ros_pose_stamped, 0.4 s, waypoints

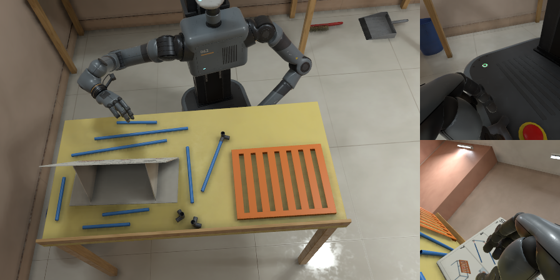R 396 -445 923, 62 35 -70, 61 35 71, 31, tips 17 23 123, 26 71 125, 6 71 124, -13 40 67. L 208 90 306, -45 12 -88, 9 99 9, 20, tips 17 -21 124, 26 -72 125, 6 -44 75, -13 -40 67. Base. Camera 1243 -258 2051, -50 7 -86, 25 97 -6
right_pose: {position: {x: 0.3963, y: -0.4445, z: 0.9228}, orientation: {x: 0.464, y: 0.797, z: 0.332, w: 0.196}}
right_gripper: {position: 0.0311}
right_thumb: {thumb_x: 0.0169, thumb_y: 0.0232, thumb_z: 0.1232}
right_index: {index_x: 0.0257, index_y: 0.0709, index_z: 0.1249}
right_middle: {middle_x: 0.0056, middle_y: 0.0707, middle_z: 0.1243}
right_ring: {ring_x: -0.0131, ring_y: 0.0404, ring_z: 0.0671}
left_pose: {position: {x: 0.2083, y: 0.0895, z: 0.3056}, orientation: {x: -0.032, y: -0.970, z: -0.054, w: 0.236}}
left_gripper: {position: 0.0199}
left_thumb: {thumb_x: 0.0169, thumb_y: -0.0213, thumb_z: 0.1238}
left_index: {index_x: 0.0258, index_y: -0.0717, index_z: 0.1251}
left_middle: {middle_x: 0.0056, middle_y: -0.0436, middle_z: 0.0750}
left_ring: {ring_x: -0.0131, ring_y: -0.0403, ring_z: 0.0668}
base: {forward: 0.0000, left: 0.0000, turn_left: 0.000}

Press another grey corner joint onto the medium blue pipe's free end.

right_pose: {position: {x: 0.3963, y: -0.4444, z: 0.9228}, orientation: {x: 0.464, y: 0.797, z: 0.332, w: 0.196}}
right_gripper: {position: 0.0312}
right_thumb: {thumb_x: 0.0170, thumb_y: 0.0238, thumb_z: 0.1233}
right_index: {index_x: 0.0256, index_y: 0.0710, index_z: 0.1249}
right_ring: {ring_x: -0.0131, ring_y: 0.0404, ring_z: 0.0672}
left_pose: {position: {x: 0.2121, y: 0.0863, z: 0.2858}, orientation: {x: -0.022, y: -0.970, z: -0.051, w: 0.236}}
left_gripper: {position: 0.0181}
left_thumb: {thumb_x: 0.0169, thumb_y: -0.0223, thumb_z: 0.1238}
left_index: {index_x: 0.0257, index_y: -0.0700, index_z: 0.1250}
left_middle: {middle_x: 0.0056, middle_y: -0.0446, middle_z: 0.0750}
left_ring: {ring_x: -0.0131, ring_y: -0.0403, ring_z: 0.0674}
